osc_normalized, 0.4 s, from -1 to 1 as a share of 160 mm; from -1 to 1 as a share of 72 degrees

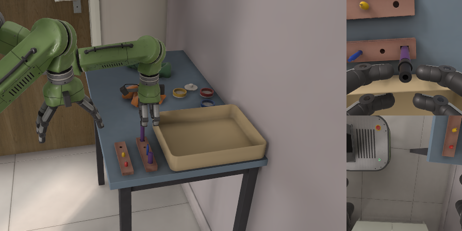R 299 -98 234, 7 12 -99, 100 4 7, 126, tips 18 -74 147, 18 74 147, -18 74 147, -18 -74 147. L 565 67 96, 0 0 -100, 17 98 0, 22, tips 18 19 130, 18 -19 130, -18 -18 130, -18 18 131. Base. Camera 222 -947 789, 33 78 -53, 93 -36 5

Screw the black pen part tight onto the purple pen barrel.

[0.000, 0.000, 0.000, 0.000, 0.000, 0.000, -1.00, 0.000, 0.000, 0.000, 0.000, 0.000, 0.000, 0.000, 0.000, 0.000, 0.000, 0.000, 0.000, -0.031, 0.097, 0.001, 0.001, 0.000, 0.701, 0.66, 0.000, 0.000, 0.000, 0.000, 0.000, 0.000, 0.000, 0.000, 0.000, 0.000, 0.000, 0.000, 0.000, 0.000, 0.000]
